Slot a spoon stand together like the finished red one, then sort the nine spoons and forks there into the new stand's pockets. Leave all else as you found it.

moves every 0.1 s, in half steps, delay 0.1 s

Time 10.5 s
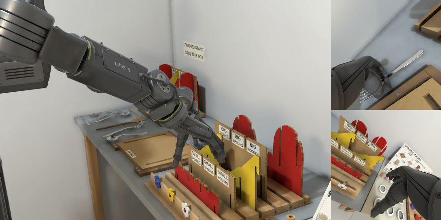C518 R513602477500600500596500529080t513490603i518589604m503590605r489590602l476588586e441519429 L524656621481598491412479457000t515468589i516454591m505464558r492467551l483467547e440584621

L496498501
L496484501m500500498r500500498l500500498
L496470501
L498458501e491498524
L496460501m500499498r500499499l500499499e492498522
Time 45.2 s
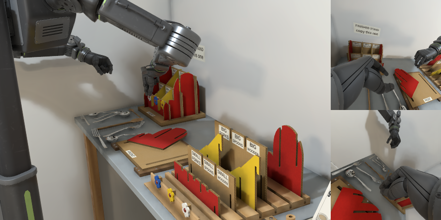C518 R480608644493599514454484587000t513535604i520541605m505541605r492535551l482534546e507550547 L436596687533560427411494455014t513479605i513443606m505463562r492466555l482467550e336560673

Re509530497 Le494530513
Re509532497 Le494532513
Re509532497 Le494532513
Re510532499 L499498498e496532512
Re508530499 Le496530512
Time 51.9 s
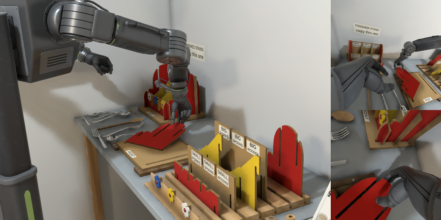C518 R503643656475585454541552574040t513513604i520565606m506566606r492534556l482533550e503557591 L436597687533560427411494455014t513479605i513443606m505463562r492466555l482467550e332574678

R487430479508504497500
R483432476507506496500
R481436475507506496500
R478438472507506496500
R475440468507506496500e521462463
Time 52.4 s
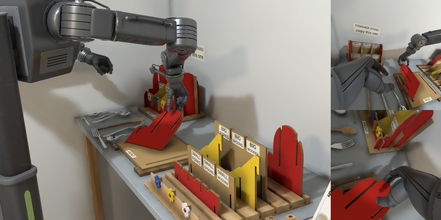C518 R500628652476588460546547575040t513513604i520565606m506566606r492534556l482533550e511548583 L436597687533560427411494455014t513479605i513443606m505463562r492466555l482467550e332574678

R473442465507506496500
R470446460506506498500
R469450458506506498500
R466454455507506496500
R463460453507506496500
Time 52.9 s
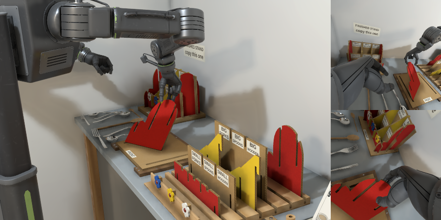C518 R494616645477591466551541576040t513513604i520565606m506566606r492534556l482533550e515541573 L436597687533560427411494455014t513479605i513443606m505463562r492466555l482467550e332574678

R463464451507506496500
R463468453505504496500
R466476456503504497500e506488473
R477484470e503492484
R489494485502502499500e502494493
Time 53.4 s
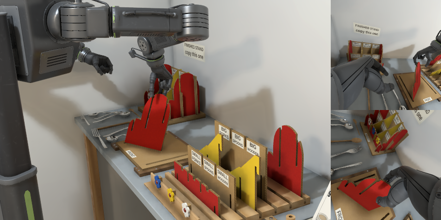C518 R486608635480594472556535576040t513513604i520565606m506566606r492534556l482533550e517538564 L436596687533560427411494455014t513479605i513443606m505463562r492466555l482467550e332573678

hold
hold
R499498498
hold
hold
hold
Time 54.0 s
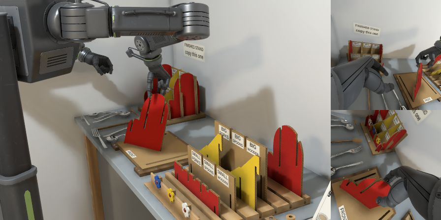C518 R485607633480594473556534575040t513513604i520565606m506566606r492534556l482533550e518537563 L436597687533560427411494455014t513479605i513443606m505463562r492466555l482467550e332574678

hold
R499500498
hold
R498502501
hold
hold
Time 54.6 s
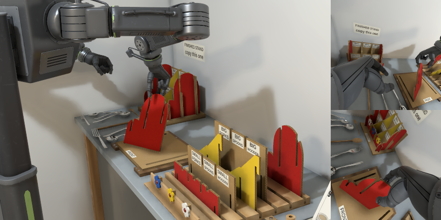C518 R485607633480594473556534575040t513513604i520565606m506566606r492534556l482533550e518537563 L436597687533560427411494455014t513479605i513443606m505463562r492466555l482467550e332574678

hold
hold
R494496489503500497500
R488494483508498493500
R483494476512498492500
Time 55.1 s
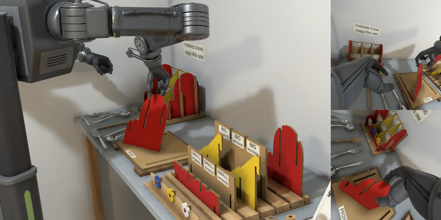C518 R485607633480594473557533575040t513513604i520565606m506566606r492534556l482533550e518537564 L436597687533560427411494455014t513479605i513443606m505463562r492466555l482467550e332574678

R483494474512498492500
R483494476512500492500
R484494478512500492500
R485496480512500492500
R485498482510498492500
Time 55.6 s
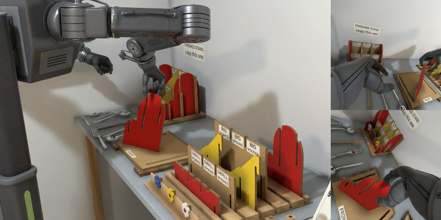C518 R482606629487597482558522579040t513513604i520565606m506566606r492534556l482533550e518538559 L436596687533560427411494455014t513479605i513443606m505463562r492466555l482467550e332574678

R489502485508498493500
R493506492509498495500
R495508497507500496500
R496510499507500496500
R497510497505500496500
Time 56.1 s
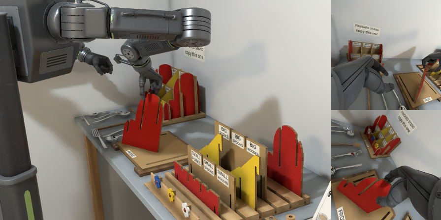C518 R480607627492599489558514580040t513513604i520565606m506566606r492534556l482533550e518540556 L436596687533560427411494455014t513479605i513443606m505463562r492466555l482467550e332574678

R497510497505500496500
hold
hold
R499500498502500499500
Rt500503501i500496500m500497500
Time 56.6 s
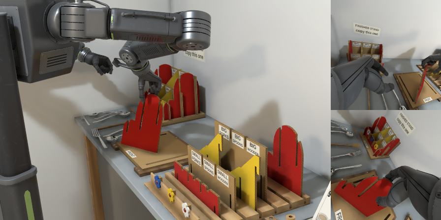C518 R479609627494599492558510581040t513513604i520565606m506566606r492534556l482533550e518542556 L436596687533560427411494455014t513479605i513443606m505463562r492466555l482467550e332574678

Rt500505501i500494500m500494500
Rt500505500
Rt500506500i500493500m500494500
Rt500506500i500493500m500494500
Ri500493500m500494500
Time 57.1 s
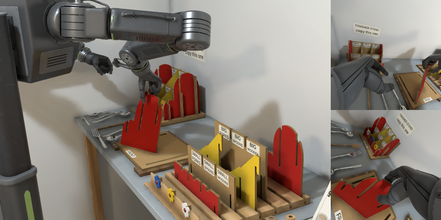C518 R480609627494600493558510581029t513518605i520559606m506560606r492534556l482533550e518542556 L436597687533560427411494455014t513479605i513443606m505463562r492466555l482467550e332574678

Rt500505500i500493500m500494500
Rt500505500i500493500m500494500
Rt500506500i500493500m500494500
Rt500506499i500493499m500494499
Rt500506499i500493499m500494499
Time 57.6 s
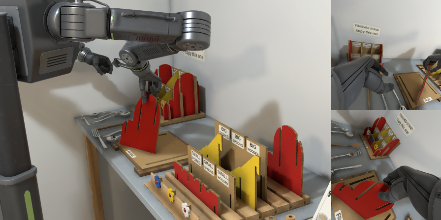C518 R480609627494600493558510581013t513525605i520550606m506552606r492534556l482533550e518542556 L436597687533560427411494455014t513479605i513443606m505463562r492466555l482467550e332574678

Rt500505500m500494500
Rt499500500i500499500m500495500
Rt500505499i499496499m499498499
Rt502517493i497491496m499494496r500500498l500500499
Rt504528486i496486493m499490493l500500498
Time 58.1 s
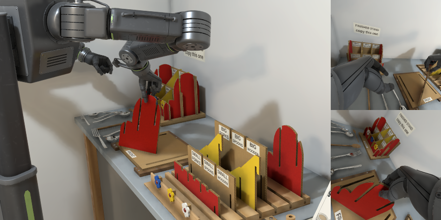C518 R480609627494600493558510581004t513528605i520545606m506545606r492534556l482533550e518542556 L436597687533560427411494455014t513479605i513443606m505463562r492466555l482467550e332574678

Rt504530484i496485492m499488492r500500497
Rt504529485i496483492m498487492l501500498
Rr500500498l501500498
Rr500500498
Rr500500498l500500498
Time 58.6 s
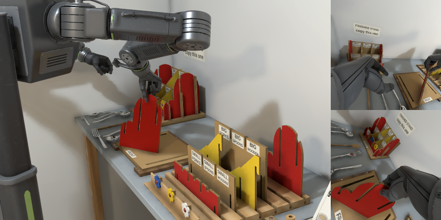C518 R480609627494600493558510581000t512531604i519544606m505545605r492534553l483533547e518542556 L436597687533560427411494455014t513479605i513443606m505463562r492466555l482467550e332574678

hold
R499496498500498500500r500500498l500500498
R497480499502492499500
R496466501504484499500e503478489
R495466510508472499500r500501498l500501499e503472484
R496476518512464498500
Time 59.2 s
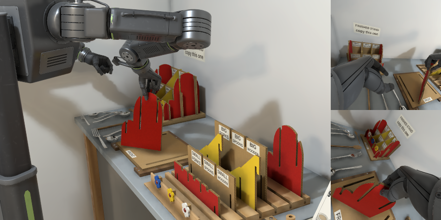C518 R479606627494600493555509583000t512531604i519543606m505545604r492534550l483533544e518540555 L436597687533560427411494455014t513479605i513443606m505463562r492466555l482467550e332574678

R498486526515458499500
R501490527515454499500
R501492529515454499500r499501499l500501499
R499492530515454499500
R499490530515454499500
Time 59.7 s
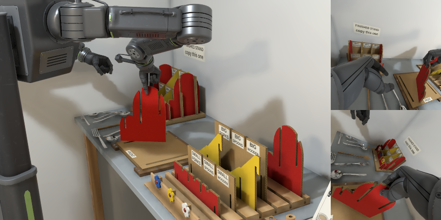C518 R479603633496600501526500597000t512531604i519543606m505545604r492535548l482534544e518537551 L436597687533560427411494455014t513479605i513443606m505463562r492466555l482467550e332574678

R499490530515454499500
R499492530515454499500e502480506
R499494530515454499500e501476516
R498504532515454499500e503472528
R494512534515456499500e501472540 Le503502501
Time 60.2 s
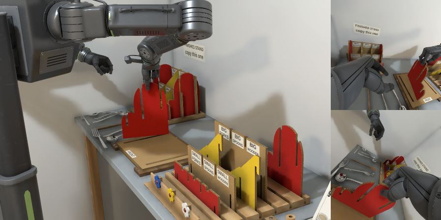C518 R479601640495599510490489599000t512531604i519543606m505545604r491535547l482535543e518534551 L436596687533560427411494455014t513479605i513443606m505463562r492466555l482467550e332573678

R495516529513464500500
R495512523511472501500
R496508512506484500500
hold
hold
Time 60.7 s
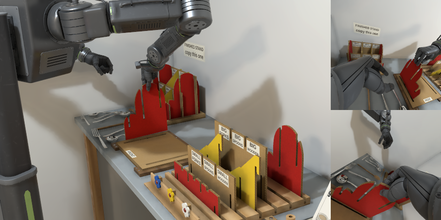C518 R478604647491598517465481592000t512531604i519543606m505545604r491535547l482535543e518528559 L436597687533560427411494455014t513479605i513443606m505463562r492466555l482467550e332574678

hold
hold
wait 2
R499502498499500503500
R499504496497500503500
R499504496497500503500
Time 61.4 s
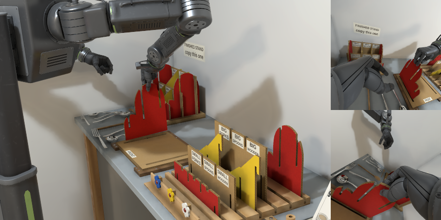C518 R478604647491598517465481592000t512531604i519543606m505545604r491535547l482535543e518528560 L436597687533560427411494455014t513479605i513443606m505463562r492466555l482467550e332574678

R497504497497500503500
R497502499
hold
hold
hold
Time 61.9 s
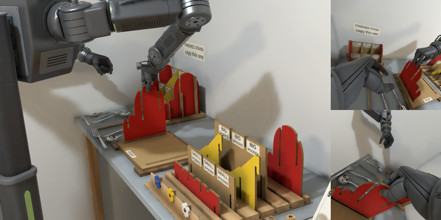C518 R478605647489598515465482592000t512531604i519543606m505545604r491535547l482535543e518527562 L436597687533560427411494455014t513479605i513443606m505463562r492466555l482467550e332574678

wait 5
R497498497
hold
hold
hold
R497512499
R497526499498500501500
R497530499
R499526498
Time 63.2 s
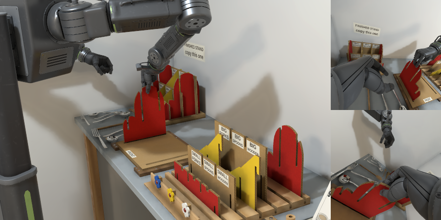C518 R478607646489598515465482592000t512531604i519543606m505545604r491535547l482535543e518528562 L436597687533560427411494455014t513479605i513443606m505463562r492466555l482467550e332574678

hold
hold
hold
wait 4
Rt502515495i498491497m500493497
R499498498t500501500i500499500m500499500
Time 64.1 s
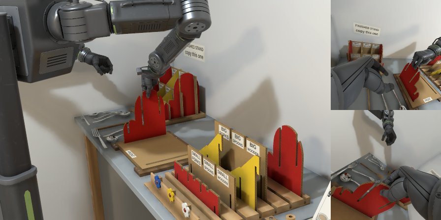C518 R478610647488598514465483592000t512531604i519543606m505545604r491535547l482535543e518531563 L436597687533560427411494455014t513479605i513443606m505463562r492466555l482467550e332574678

Rt500499500i500501500m500501500
Rt500499500i500504501m500502500
Rt500499499i500504500m500503499
Rt500499499i500502499m500503500
Rt501492499i500508498m500508500r500499502l500500502
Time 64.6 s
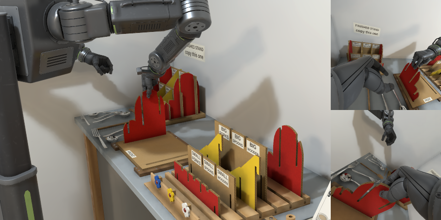C518 R478610647488598514465483592005t512528604i519546607m505547605r491535547l482535543e518530563 L436597687533560427411494455014t513479605i513443606m505463562r492466555l482467550e332574678

Rt501487500i501517498m500511501r500499505l500499503
Rt501489501i501516499m500510501l500498505
Rt500496501i501510500
Ri500502500r500500502l500500503
Rt500502500i500499500m500501500r500500502l501500501
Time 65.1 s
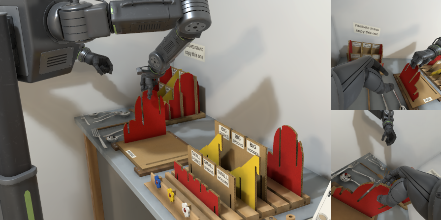C518 R478610647488598514465483592029t512517604i520560605m505558605r491534552l482533547e518530563 L436596687533560427411494455014t513479605i513443606m505463562r492466555l482467550e332574678

R497494499l501500501 L499500498
R497488499t500501500r500500502l500500501e499486504 Le505496496
R497480497l500500501e499478504 Le504490494
R499472496l500500501e499470504 Le506484492
R499466496e499466504 Le508480491
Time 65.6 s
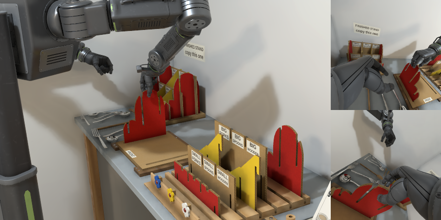C518 R478608647488598514465483592028t512519604i520560605m505559605r491534555l482533549e518529563 L436596687533560427411494455014t513479605i513443606m505463562r492466555l482467550e332573678

R499460498e499460504 Le508476491
R497456499e499456504 Le509472490
R497452499e499452504 L497502499e511472488
R497450499e499448504 Le511470488
R499450498e499448504 Le513470487
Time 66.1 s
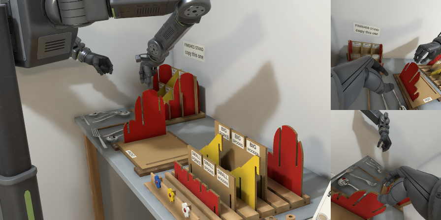C518 R478598647488598514465483592028t512519605i520560605m505559605r491534555l482533550e518520563 L436597687533560427411494456014t513479605i513443606m505463562r492466555l482467550e334567675

R499450498e499450504 Le513470489
R499452498e499452504 L499498498e513472489
R499456498e499456504 Le513474489
R497462497e499462504 Le512476492
R497468497e499468504 Le511480494
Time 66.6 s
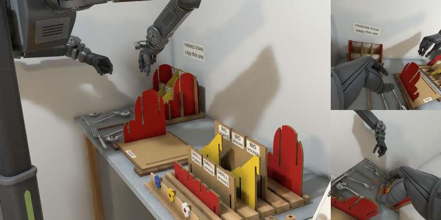C518 R478588647488598514465483592028t512519605i520560605m505559605r491534555l482533550e518509563 L436597687533559427411494456014t513479605i513443606m505463562r492466555l482467550e336561673

R497476497e499476504 Le509484495
R499482498e498482507 L499496496
Re499490504
L499498498
hold
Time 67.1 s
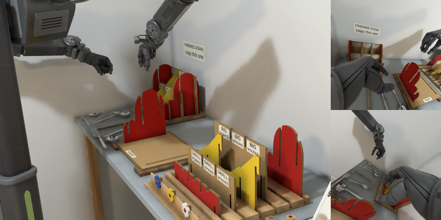C518 R478584647488598514465483592028t512519605i520560605m505559605r491534555l482533550e518504563 L436597687533560427411494456014t513479605i513443606m505463562r492466555l482467550e337557671

hold
hold
L496498499 B500500499
L493498504500498500500 B499500497
L490498508 B497499494
L485498513500496500500 B495498491
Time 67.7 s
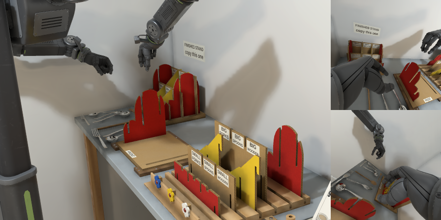C518 R478584646488598514466483592028t512519605i520560605m505559605r491534555l482533550e518504562 L436597687533560427411494456014t513479605i513443606m505463562r492466555l482467550e337557672

L480496517500494500500 B494498488
L478496522500492500500 B493498485
L476498529500492500500 B491498483
L472500535500492500500 B490497481
L468498536500490500500 B490497479
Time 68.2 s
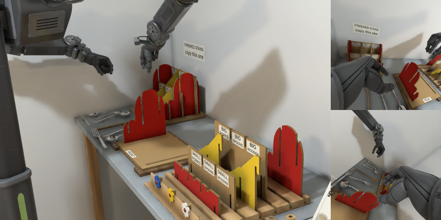C518 R480584637489598515471483594028t512519605i520560605m505559605r491534555l482533550e516504552 L436597687532559426410494456014t513479605i513443606m505463562r492466555l482467550e338556671

L466498537500490500500 B490497478
L467498539502488499500 B489497478
L465498539502488499500 B489497478
L465498539500490500500 B489497478
L467500539500490500500 B489497478
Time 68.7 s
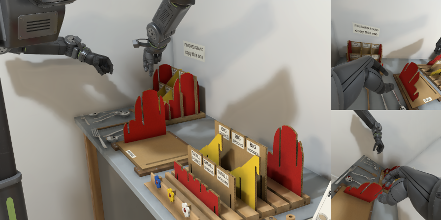C518 R483584624490598516478483596028t512519605i520560605m505559605r491534555l482533550e511504537 L436596686533560427410495456014t513479605i513443606m505463562r492466555l482467550e339554669

L468500538500490500500 B490497479
L471500533500490500500 B491497481
L472498530500492500500 B492497483
L477498527500492500500 B493498485
L480498523 B494499488
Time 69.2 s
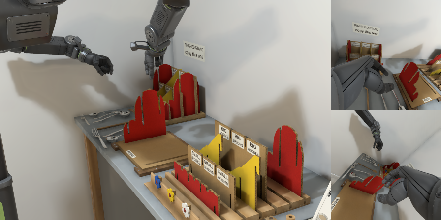C518 R484584612492598516486483597028t512519605i520560605m505559605r491534555l482533550e506504523 L436597686532559426410494456014t513479605i513443606m505463562r492466555l482467550e341553668

L483500518500496500500 B495499491
L487500513500496500500 B497499494
B499499496
L498498501
hold
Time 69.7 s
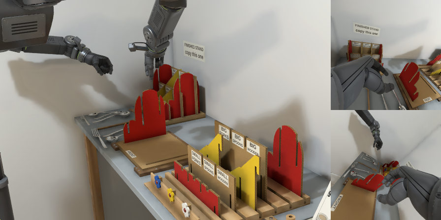C518 R484584608492598517488483598028t512519605i520560605m505559605r491534555l482533550e503504517 L436597687533559426411494456014t513479605i513443606m505463562r492466555l482467550e342552667

hold
hold
R497500497500502500500
R501504489499510504500
R504510482499520509500
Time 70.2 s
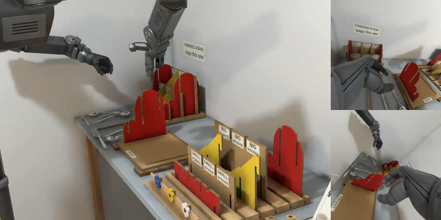C518 R484584608492598516489483598028t512519605i520560605m505559605r491534555l482533550e503504517 L436597687533559427411494456014t513479605i513443606m505463562r492466555l482467550e342552667

R508514472496532512500
R510518467496540514500
R511520463495544516500
R511520463495544516500
R509520465495544516500
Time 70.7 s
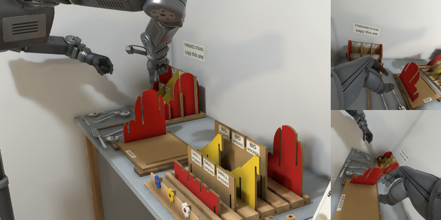C518 R486587602486598516517486598028t512519605i520560605m505559605r491534555l482533550e500515507 L436597687533559427411494456014t513479605i513443606m505463562r492466555l482467550e342552667

R509520465495544516500
R509520465497544516500
R509520465497544516500
R509520463495542516500
R509520463495542516500
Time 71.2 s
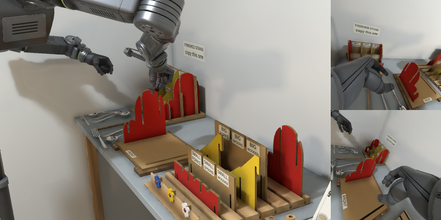C518 R488592595479596519550494587028t512519605i520560605m505559605r491534555l482533550e496523497 L436597687533559426411494456014t513479605i513443606m505463562r492466555l482467550e342552667

R513520462495544516500
R517520463495544516500
R528520457494544515500e491498480
R542520450492544515500
R564518438490542514500
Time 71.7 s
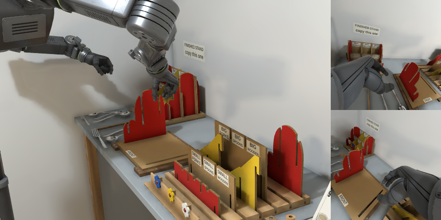C518 R493597586474594522576505565028t512519605i520560605m505559605r491534555l482533550e493525492 L436597687533559426411494456014t513479605i513443606m505463562r492466555l482467550e342552667

R582516430487542513500
R597512425486538509500
R607510424487534506500
R612508424487530506500
R612506426487526504500
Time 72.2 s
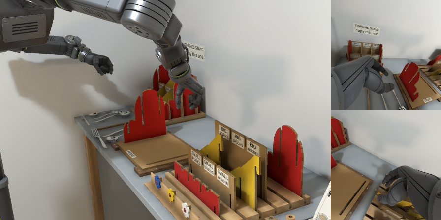C518 R513600571473594522590517539028t512519605i520560605m505559605r491534555l482533550e491521486 L436597687533559427411494456014t513479605i513443606m505463562r492466555l482467550e342552667

R614504426486524503500
R615502428487522500500e510486511
R613500428488518496500
R614496430489512491500
R611492429489502485500
